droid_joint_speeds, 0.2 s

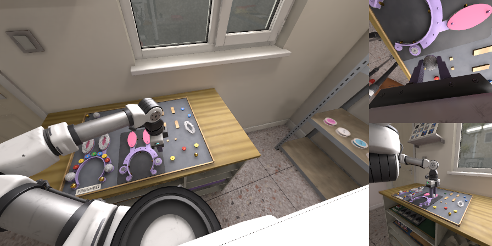R joints -68 102 93 135 84 79 28, 579 5 77, 0 0 -100, 100 -7 0, 32. Torso joints 610. Base. Camera 245 -20 599, 63 -17 -75, -26 -96 0

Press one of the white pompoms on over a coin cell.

[-0.42, -0.04, 0.14, 0.39, 0.21, -0.10, 0.02, 0.92, 0.000, 0.000, 0.000, 0.00]
